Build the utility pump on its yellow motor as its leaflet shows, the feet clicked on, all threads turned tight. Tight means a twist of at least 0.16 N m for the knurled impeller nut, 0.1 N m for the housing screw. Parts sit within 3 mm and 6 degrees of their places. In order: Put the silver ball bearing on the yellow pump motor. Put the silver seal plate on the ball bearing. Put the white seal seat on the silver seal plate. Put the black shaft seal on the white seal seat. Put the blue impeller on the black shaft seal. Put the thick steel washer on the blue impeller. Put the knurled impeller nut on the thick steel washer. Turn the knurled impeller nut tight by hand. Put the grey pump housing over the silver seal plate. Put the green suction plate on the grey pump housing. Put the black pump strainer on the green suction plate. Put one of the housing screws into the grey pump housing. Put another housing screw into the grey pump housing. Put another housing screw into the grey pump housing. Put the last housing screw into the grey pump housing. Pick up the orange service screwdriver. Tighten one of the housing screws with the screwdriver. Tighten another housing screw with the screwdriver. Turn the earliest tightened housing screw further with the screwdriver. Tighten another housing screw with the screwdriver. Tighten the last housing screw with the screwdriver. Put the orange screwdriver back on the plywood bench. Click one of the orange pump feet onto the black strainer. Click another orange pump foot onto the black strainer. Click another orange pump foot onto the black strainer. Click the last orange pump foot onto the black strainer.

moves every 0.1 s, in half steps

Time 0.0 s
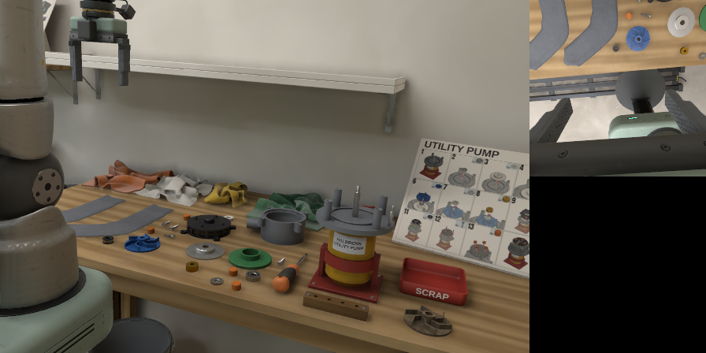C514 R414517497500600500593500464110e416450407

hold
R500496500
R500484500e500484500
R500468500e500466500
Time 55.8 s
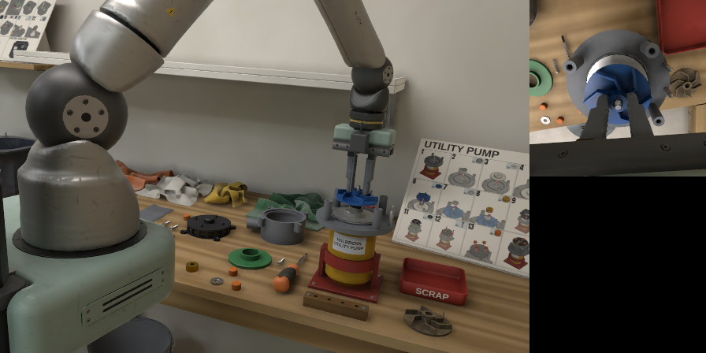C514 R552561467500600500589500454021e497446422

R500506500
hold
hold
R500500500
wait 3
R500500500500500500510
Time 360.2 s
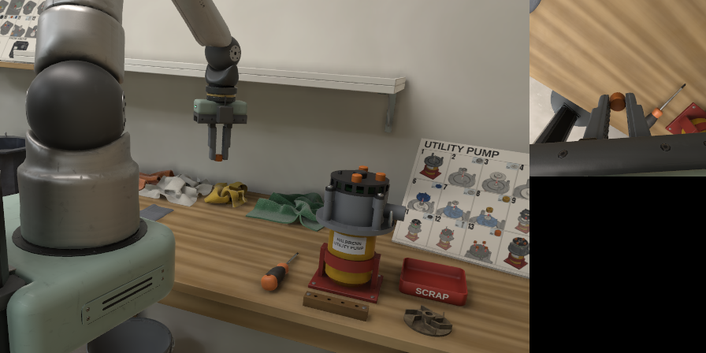C514 R481553499500600501595500533018e438439444

R589418459499532498500
R592420460500532500500
R593420459500532500500
R595424458500532500500
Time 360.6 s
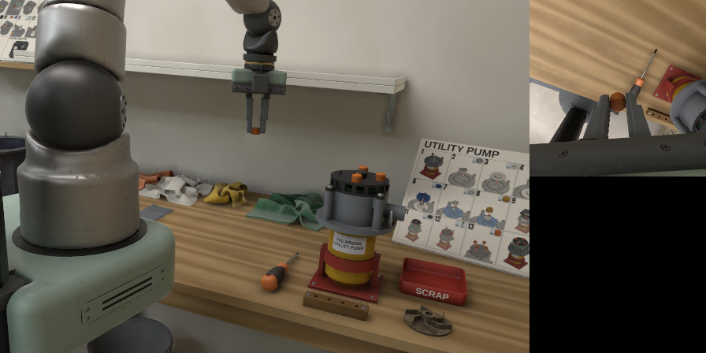C514 R501535490500600501600500508018e444433435

R597430457500532500500e523494488
R602438454497532499500
R606448452497530499500
R611472450500526500500
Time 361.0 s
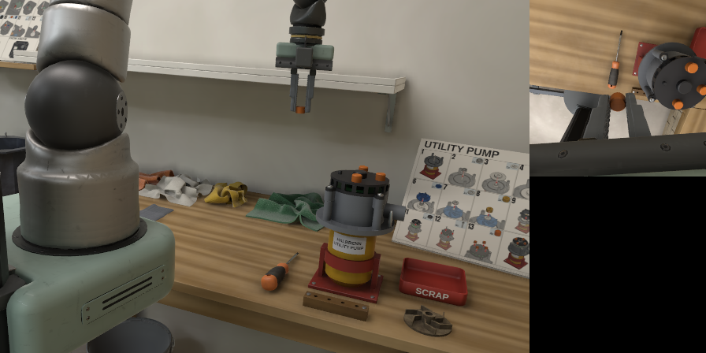C514 R524523479500600500599500485018e450433434

R609502451502524499500
R590550461500524500500e551534546
R564588472499522498500e545542553
R536602484499516498500e537540546
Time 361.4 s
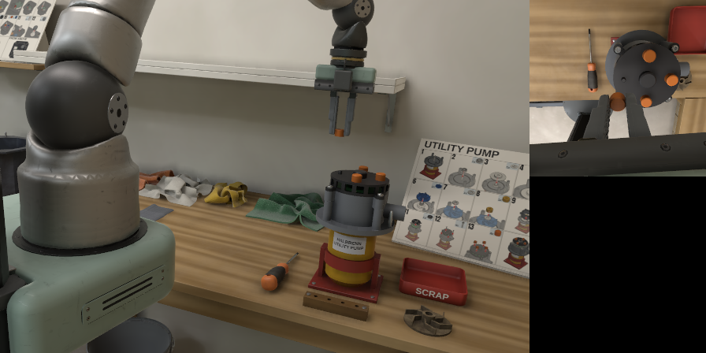C514 R541535471500600500595500468018e462440443

R516592492502512499500e527534535
R505566497502508499500
R501540502
R498518501
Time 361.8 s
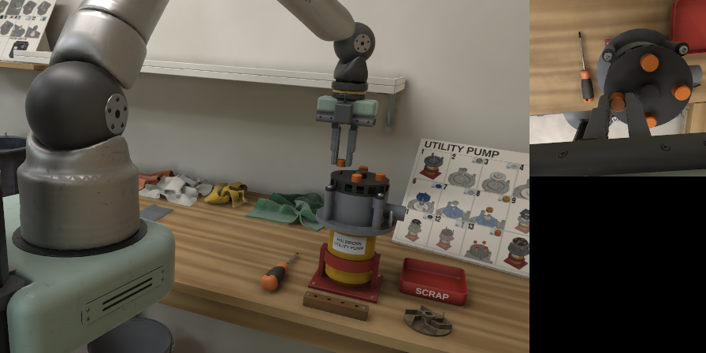C514 R543548471500600501593500464018e466445448

hold
hold
hold
R501506502
R503512501498500501500
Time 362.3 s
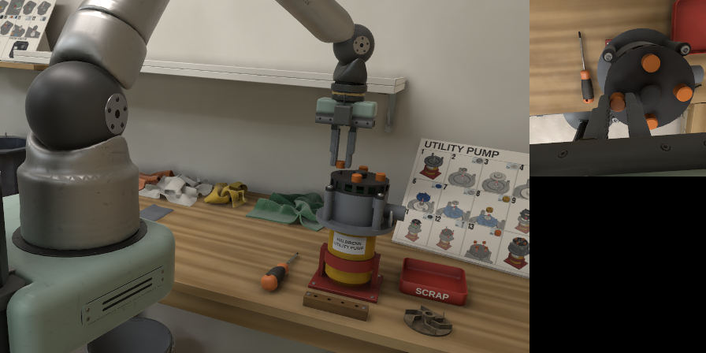C514 R542549471501600501593500464018e467445449

R502514499
R500514500
R500516500
R501516502
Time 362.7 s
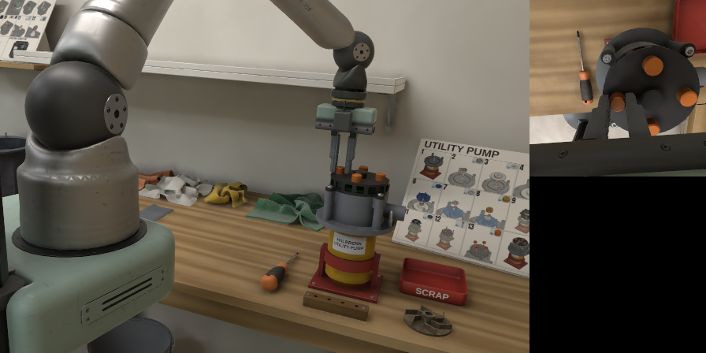C514 R543551471500600500593500464018e468447450

R500520500
R500524500
R501524502
R501524502
hold
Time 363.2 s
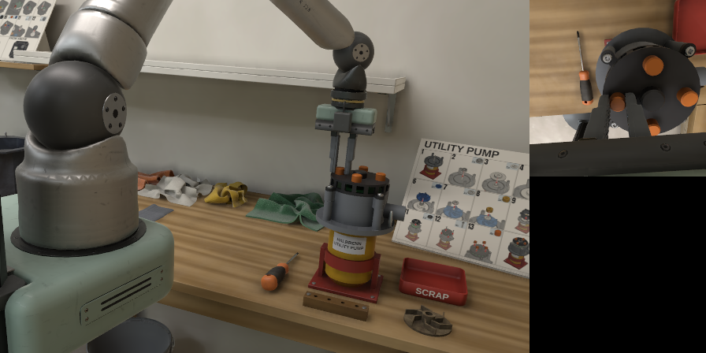C514 R543552471500600500593500464018e468447450

hold
R501514502
R500504500
R500502500
R500502500500500500510
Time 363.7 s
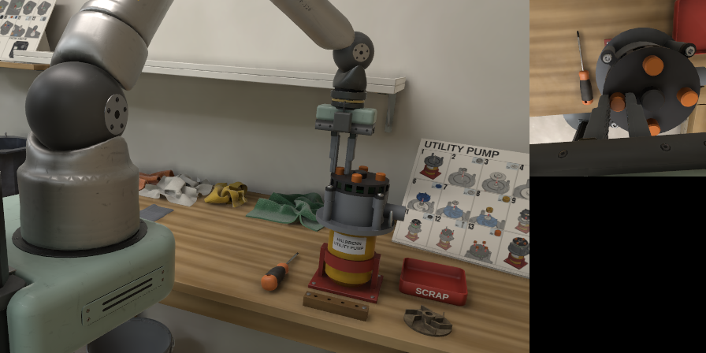C514 R543552471500600500593500464018e468447450

R500502500500500500508
hold
hold
R500496500
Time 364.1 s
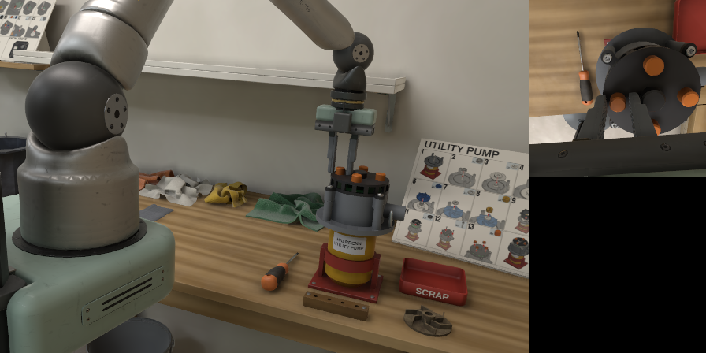C514 R543552471500600500593500464026e468447450

R500480500
R496458497
R479432481e466464468
R458416466
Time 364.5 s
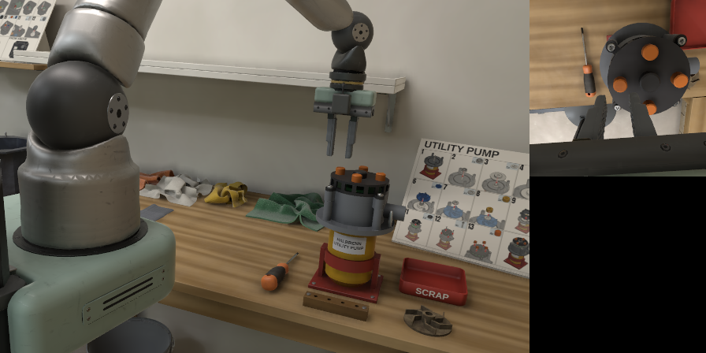C514 R541543469500600500593500464026e464442446

R447422458
R449442458498502501540
R462466470498500501540
R477486481500500500540
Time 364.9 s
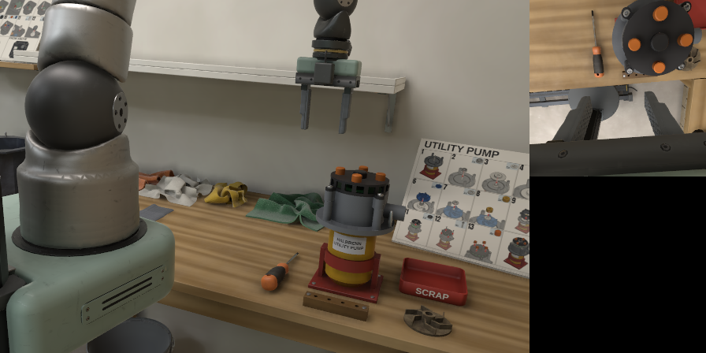C514 R530529460500600500593500464066e454432431

R491498491500500500518
R497500499
hold
R500500500
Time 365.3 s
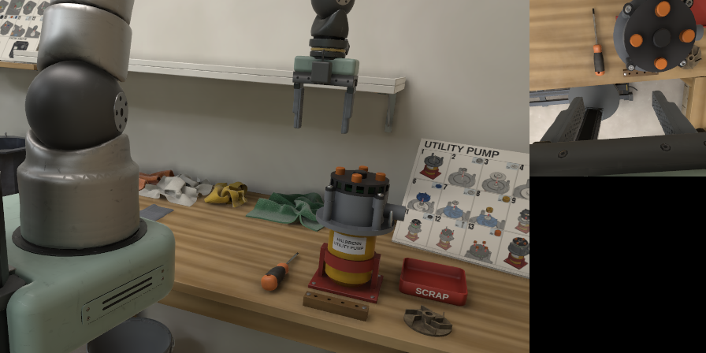C514 R529529460501600500593500464080e453431429

hold
hold
hold
hold
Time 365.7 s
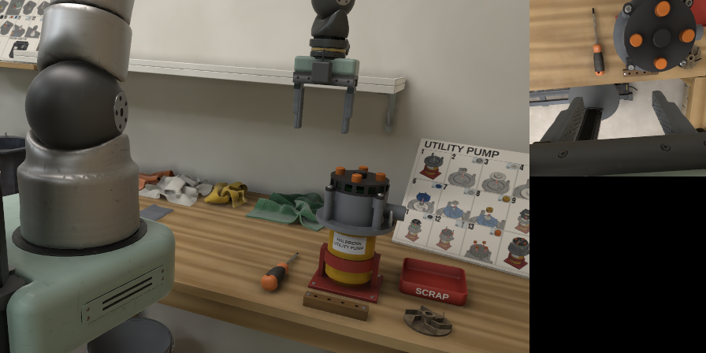C514 R529529460500600500593500464080e453431429

hold
hold
hold
hold
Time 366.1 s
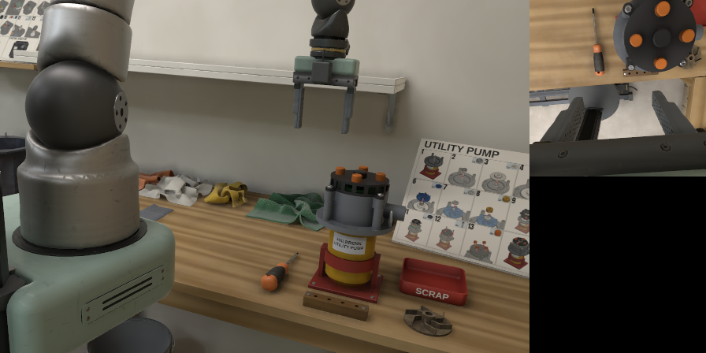C514 R529529460500600500593500464080e453431429

done
